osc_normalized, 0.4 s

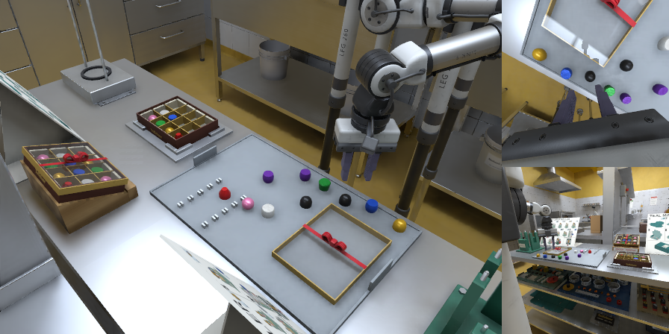R 601 158 82, 0 0 -100, 66 -75 0, 37. Camera 1209 397 604, -59 -50 -63, -66 75 1

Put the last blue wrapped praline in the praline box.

[-0.029, 0.243, -0.135, 0.000, 0.000, 0.000, 0.33]
